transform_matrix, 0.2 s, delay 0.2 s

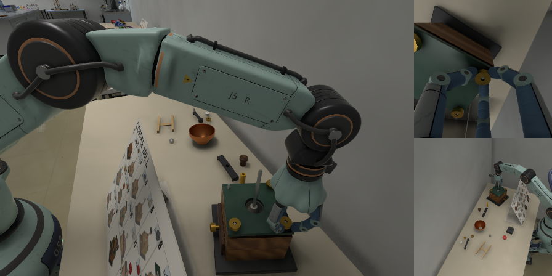R 565 -275 902, 0 0 -100, -34 -94 0, 19, tips 0 -18 146, 15 9 146, -13 9 146. Base. Camera 316 -458 1303, 30 76 -57, 93 -37 -1
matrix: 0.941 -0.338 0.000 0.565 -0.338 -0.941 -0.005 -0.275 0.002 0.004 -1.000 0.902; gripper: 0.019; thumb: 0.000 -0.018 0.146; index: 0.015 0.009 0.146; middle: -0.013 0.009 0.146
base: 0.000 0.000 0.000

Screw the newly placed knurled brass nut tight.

matrix: 0.816 -0.577 -0.002 0.565 -0.577 -0.816 -0.003 -0.274 0.000 0.004 -1.000 0.903; gripper: 0.004; thumb: 0.000 -0.008 0.142; index: 0.001 0.002 0.139; middle: -0.005 -0.002 0.140
base: 0.000 0.000 -0.001
